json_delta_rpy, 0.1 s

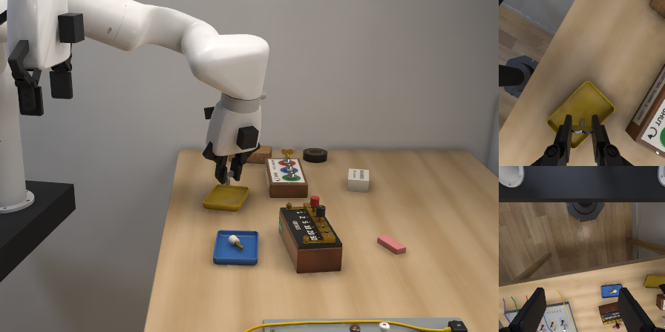R 362 -37 298, 0 0 -100, 0 100 0, 89. L 556 338 71, -17 19 -97, 75 66 0, 26. Camera 777 -885 520, -14 93 -34, 99 15 2

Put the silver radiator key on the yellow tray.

{"left": {"position": {"x": -0.2, "y": 0.1, "z": -6.6}, "grip": 0.22}}
